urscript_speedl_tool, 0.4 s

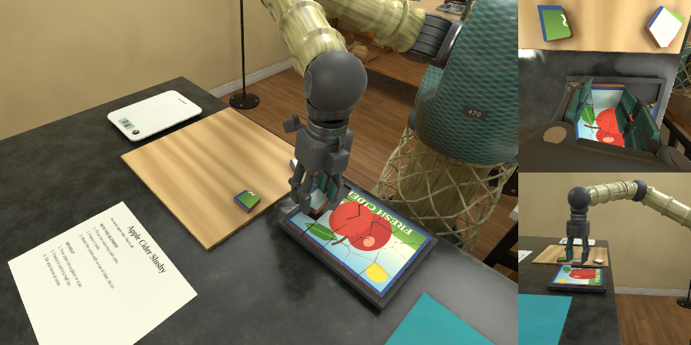R 108 444 420, 0 100 0, 89 1 46, 50. Camera 505, 0 68 73, 100 0 0

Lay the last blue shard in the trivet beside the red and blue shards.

speedl(in_tool([-0.006, 0.000, 0.009, 0.00, 0.00, 0.02]), a=5)
rq_move(151)
